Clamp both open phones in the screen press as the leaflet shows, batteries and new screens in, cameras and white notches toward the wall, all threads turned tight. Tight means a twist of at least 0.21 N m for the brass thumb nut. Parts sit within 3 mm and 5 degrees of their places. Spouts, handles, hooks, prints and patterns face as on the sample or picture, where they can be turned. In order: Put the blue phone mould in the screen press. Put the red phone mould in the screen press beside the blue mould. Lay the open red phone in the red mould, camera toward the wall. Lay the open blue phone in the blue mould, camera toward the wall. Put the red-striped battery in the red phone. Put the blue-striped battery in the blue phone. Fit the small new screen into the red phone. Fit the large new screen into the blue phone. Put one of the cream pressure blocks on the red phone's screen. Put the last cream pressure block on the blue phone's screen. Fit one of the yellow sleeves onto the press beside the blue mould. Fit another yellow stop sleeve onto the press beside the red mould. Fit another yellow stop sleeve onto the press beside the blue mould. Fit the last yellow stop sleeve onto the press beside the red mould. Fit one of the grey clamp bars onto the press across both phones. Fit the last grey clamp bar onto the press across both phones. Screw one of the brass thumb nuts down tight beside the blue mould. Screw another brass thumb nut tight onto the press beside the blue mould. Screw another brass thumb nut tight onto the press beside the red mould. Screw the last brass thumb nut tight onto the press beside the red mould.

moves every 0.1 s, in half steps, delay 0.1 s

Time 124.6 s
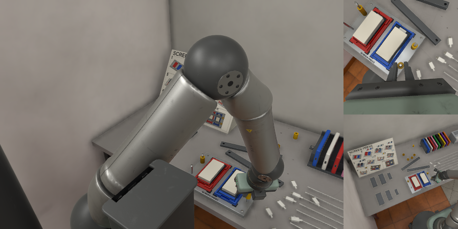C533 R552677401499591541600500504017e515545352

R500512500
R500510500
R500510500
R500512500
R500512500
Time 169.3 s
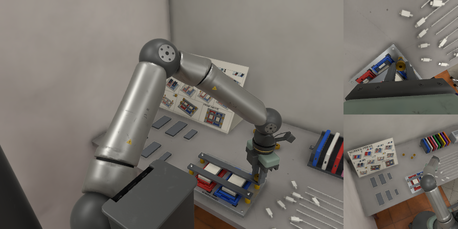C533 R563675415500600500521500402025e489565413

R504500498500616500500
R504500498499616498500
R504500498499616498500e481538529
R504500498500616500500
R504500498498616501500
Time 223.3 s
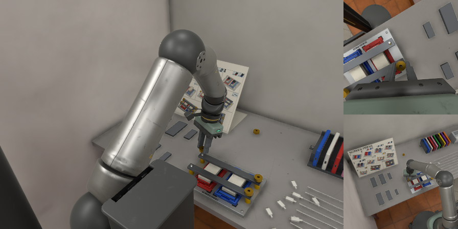C533 R520671449481598490452500588026e504554393

hold
R501500502
hold
hold
R500504500
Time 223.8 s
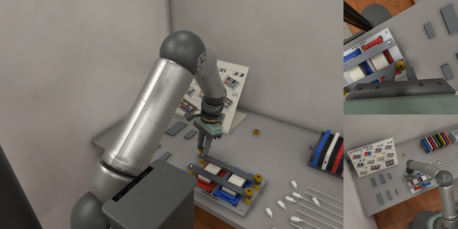C533 R520671449482598490451500587026e504554393

R500506500
R502506499
R502506499
R500508500
R500508500
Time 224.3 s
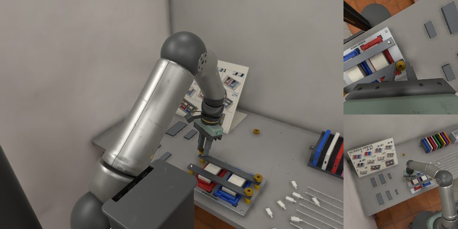C533 R520673449481598490451500587026e504555394

hold
R498502501499502498500
hold
hold
R500500500
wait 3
R500500500500500500514
hold
hold
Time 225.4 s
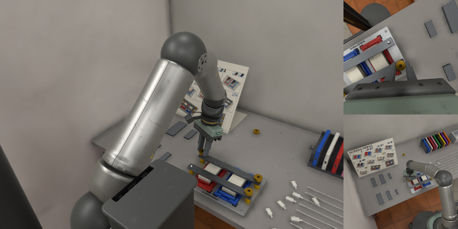C533 R520673449482598490452500588025e504555394

hold
hold
hold
R500500500500498500500
R500502500502486495500
R500502500507468488500
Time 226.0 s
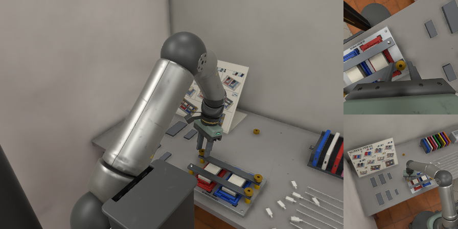C533 R520673449482598490451500587039e504555394

R498502501511460486500
R500500500512460488500
R502500499514460487500
R502500499514460487500e505486478
R500500500510472493500
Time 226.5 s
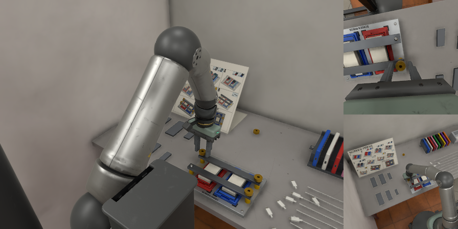C533 R520674449496600496424500565039e501551392

R501500502504490498481
hold
hold
hold
hold
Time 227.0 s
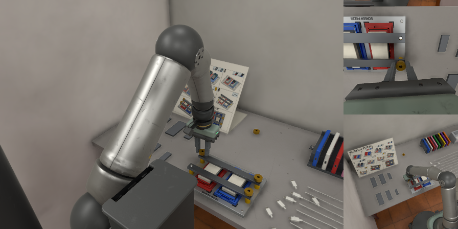C533 R520674449500600500417500555027e502550389

R500500500500500500493
R500500500500500500504
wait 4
R500500500500550500500
R500500500500600500500
R500500500500614500500
R500500500500614500500
R500500500500616500500
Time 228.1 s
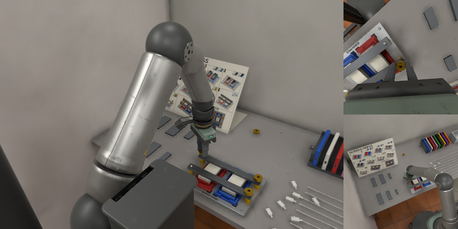C533 R521674449500600500473500596027e497549392

R500500500500616500500
R500500500500616500500
R500500500500616500500
R501500502500616500500
R501500502500616500500
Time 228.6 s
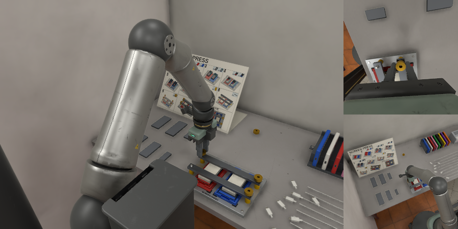C533 R520674449500600500575500567027e487549398

R501500502500616500500
R501500502500616500500
R501500502500616500500
R501500502500616500500
R501500502500616500500
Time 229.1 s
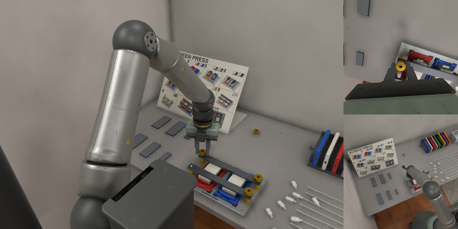C533 R520674449500600500593500462027e477550404

R501500502500616500500
R501500502500616500500
R501500502500616500500
R501500502500616500500
R503500501500616500500
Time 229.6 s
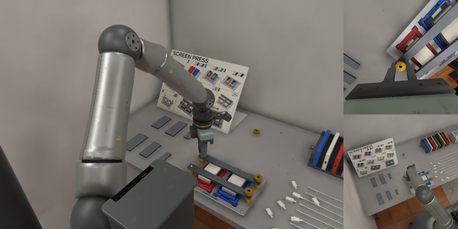C533 R520674449500600500506500400027e467554410

R503500501500616500500
R503500501499616498500
R503500501499616498500
R503500501500616500500
R502500499500616500500
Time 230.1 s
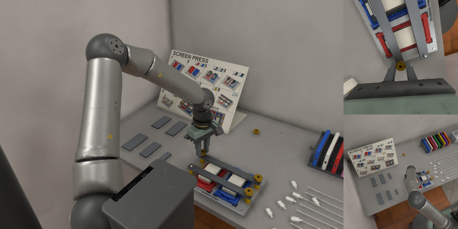C533 R520674449500600500413500451027e457560416

R500500500500608500500
R500500500500566500500
R500500500500522500500
hold
hold
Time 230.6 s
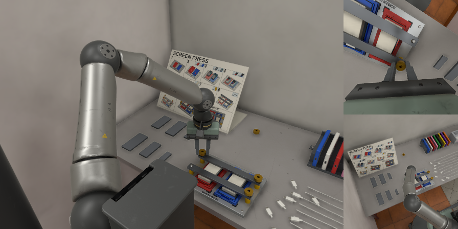C533 R520674449500600500401500512027e451565420

R500500500500452500510e509494496
R500500500500404500506
R500500500500390500500
R502500499500390500500
R500500500500388500500
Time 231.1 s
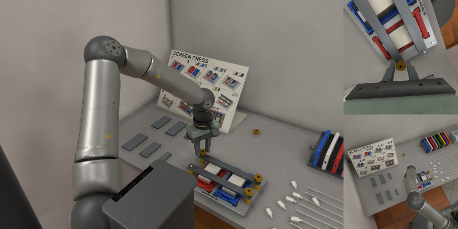C533 R520674449500600500415500447033e455562417

R500500500500388500500
R499500498500388500500
R500500500500388500500
R500500500500388500500
R500500500500390500500
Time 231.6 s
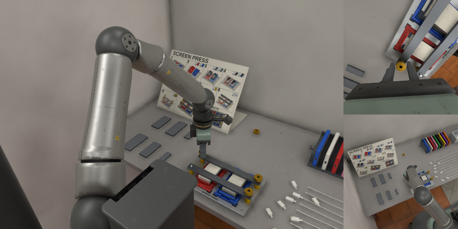C533 R520674449500600500507500400033e465555411

R500500500500390500500
R500500500500388500500
R500500500500388500500
R500500500500390500500
R500500500500390500500
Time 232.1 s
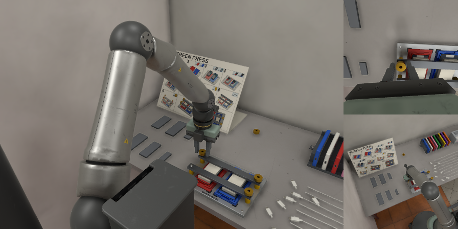C533 R520674449500600500591500459033e475551405

R500500500500388500500
R500500500500388500500
R500500500500388500500
R500500500500390500500
R499500498500390500500
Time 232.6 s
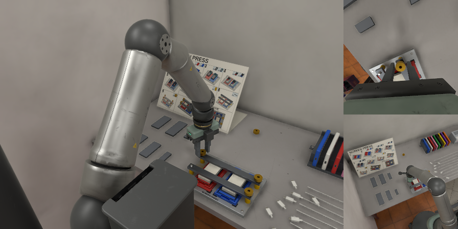C533 R520674450500600500580500560033e485549400

R499500498500388500500
R500500500500388500500
R500500500500390500500
R500500500500406500488
R500500500500486500500
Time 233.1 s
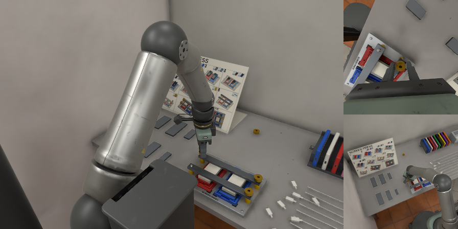C533 R520674449500600500480500598026e496549393

R500500500500572500500
R500500500500610500500
R500500500500616500495
R500500500500616500500
R501500502500616500500
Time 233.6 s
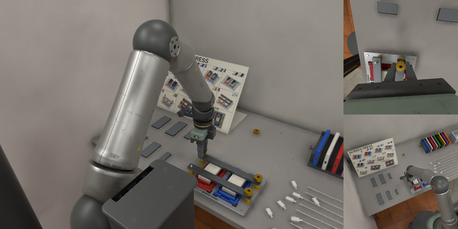C533 R520674449500600500557500582025e490549397

R501500502500616500500
R501500502500616500500
R501500502500616500500
R501500502500616500500
R501500502500616500500e457510525
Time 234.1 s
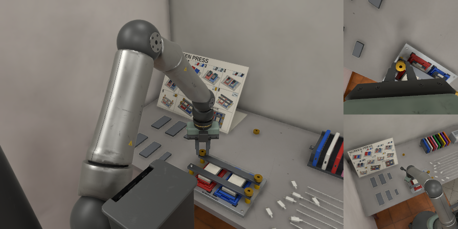C533 R520674449500600500597500474025e478550404

R501500502500616500500
R501500502500616500500
R501500502500616500500
R501500502500616500500
R501500502500616500500
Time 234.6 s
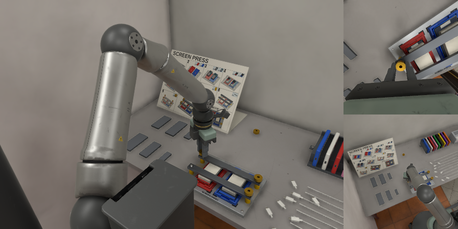C533 R520674449500600500530500405025e469553409

R501500502500616500500
R501500502500616500500
R501500502500616500500
R501500502500616500500
R501500502500616500500
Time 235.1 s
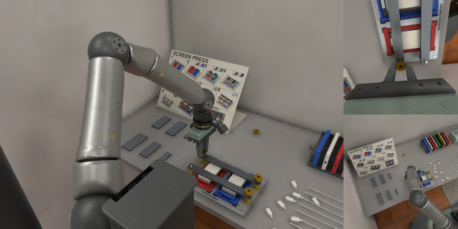C533 R520674449500600500427500431025e459559415

R501500502500616500500
R501500502500616500500
R501500502500608500500
R501500502500566500500
R501500502500522500500
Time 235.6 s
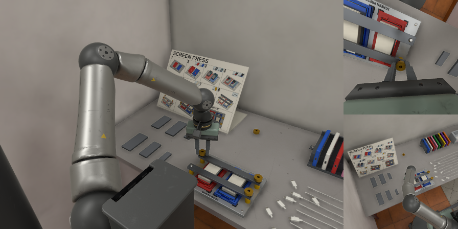C533 R520675449500600500404500528025e450567421

hold
hold
R500500500500500500500
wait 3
R500500500500448500510
R500500500500398500508
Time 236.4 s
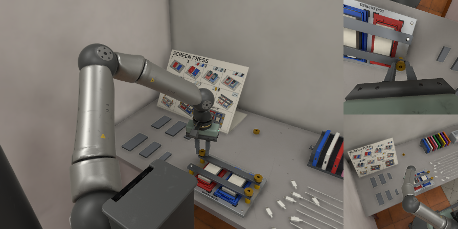C533 R520675449500600500405500533025e449568421

R502500499500384500500
R500500500500384500500
R500500500500384500500
R500500500500384500500
R500500500500384500500
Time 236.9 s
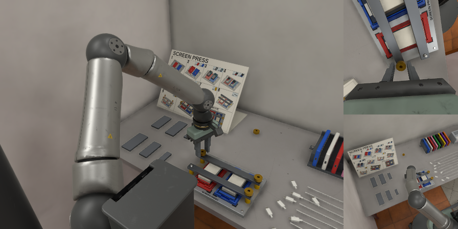C533 R520675449500600501425500434033e458559416

R500500500500384500500
R500500500500384500500
R500500500500384500500
R500500500500384500500
R500500500500384500500
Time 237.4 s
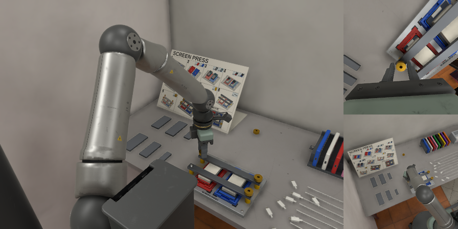C533 R521675449500600501527501404033e469553409

R500500500499384498500
R499500498499386498500
R500500500500386500500
R500500500498384501500
R500500500498384501500
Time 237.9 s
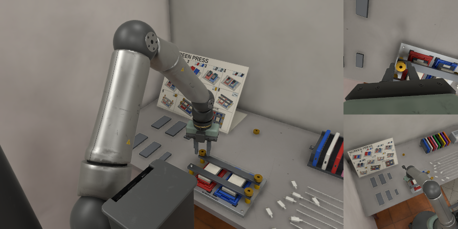C533 R521675449500600500600500492033e481550402

R500500500500384500500
R502500499500384500500
R499500498500384500500
R500500500500384500500
R500500500500386500500
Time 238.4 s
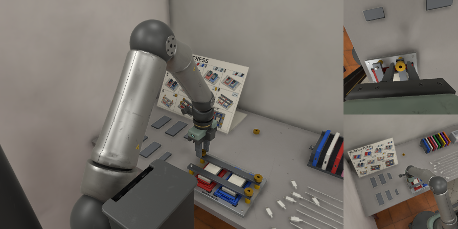C533 R520675449500600500560500580033e489549397

R500500500500386500500
R500500500500400500487
R500500500501482502500
R500500500501572502500
R500500500500610500500
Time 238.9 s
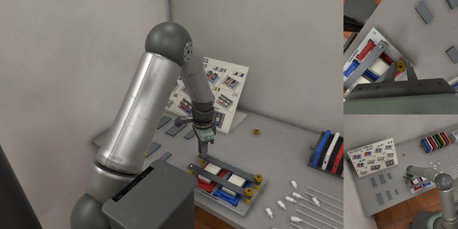C533 R521675449500600500494500600027e494549394

R500500500500616500493
R500500500500616500504
R501500502500616500500e458502527
R501500502500616500500
R501500502500616500500
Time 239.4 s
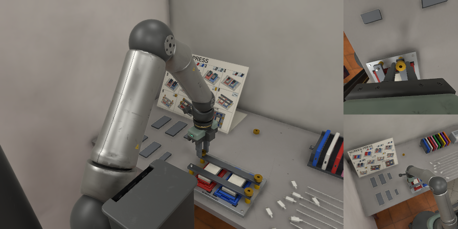C533 R520675449500600500581500559027e486549399

R501500502500616500500
R501500502500616500500
R501500502500616500500
R501500502500616500500
R501500502500616500500
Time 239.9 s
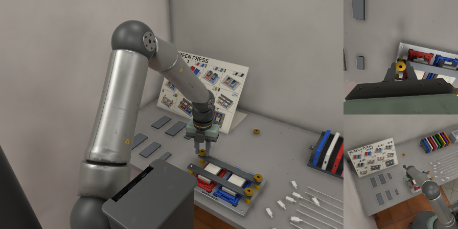C533 R520675449500600500588500453027e475551405

R501500502500616500500
R503500501500616500500
R503500501500616500500
R503500501500616500500
R503500501500616500500
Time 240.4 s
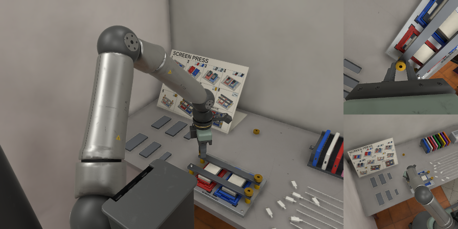C533 R520675449500600500497500400027e465555411

R503500501499616498500
R503500501499616498500
R502500499500616500500
R502500499500616500500
R502500499500616500500
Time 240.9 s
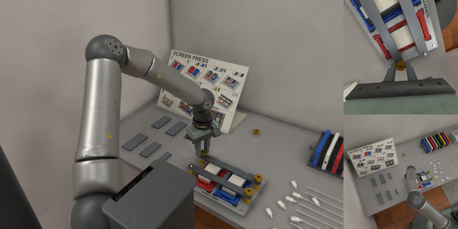C533 R520675449500600500409500459027e455562417

R502500499500608500500
R500500500499566498500
R500500500499522498500
hold
R500500500500500500500
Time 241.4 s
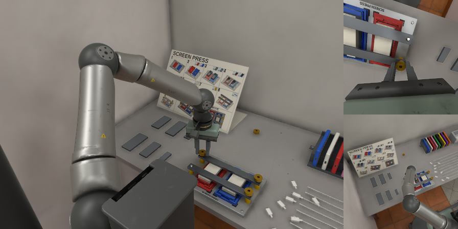C533 R520675449500600500405500532027e449567421

R500500500500492500510
R500500500500450500506
R500500500500406500500e523480487
R502500499500388500500
R500500500500384500500
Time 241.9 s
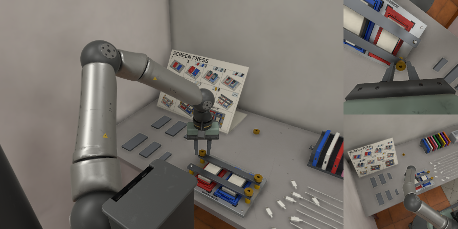C533 R520675449500600500401500484033e454563418

R500500500500382500500
R500500500499384498500
R500500500499384498500
R499500498500384500500
R500500500498384501500
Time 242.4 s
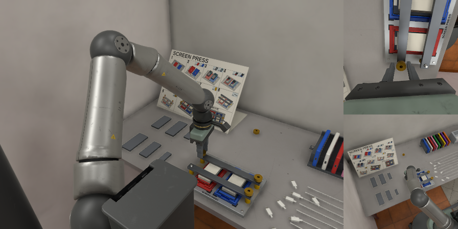C533 R520675449501600500461500408033e462557414

R500500500498384501500
R500500500500384500500
R502500499500386500500
R500500500500384500500
R500500500500384500500
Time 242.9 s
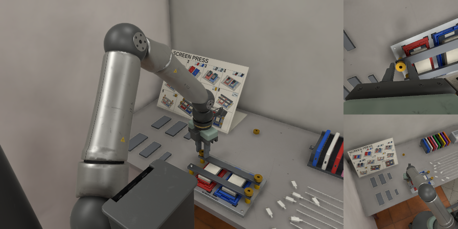C533 R521675449500600500565500424033e472552407

R499500498500384500500
R500500500498384501500
R500500500498386501500
R500500500500386500500
R500500500500384500500
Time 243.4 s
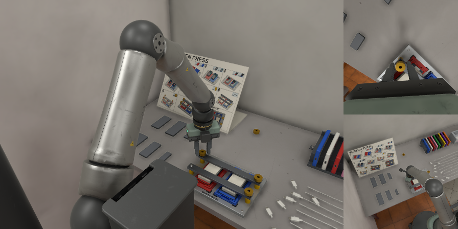C533 R521675449500600499597500526033e483550401

R500500500500384500500
R500500500500384500500
R499500498500384500500
R500500500500386500500
R500500500500402500488
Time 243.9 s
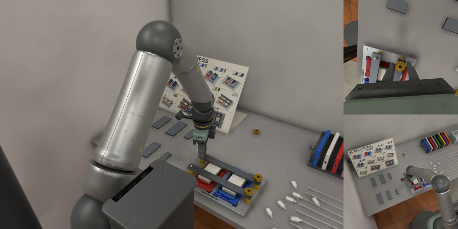C533 R520675449500600500519500598033e492549395

R500500500501484502500
R500500500501572502500
R500500500500610500500
R500500500500616500495
R500500500500616500500
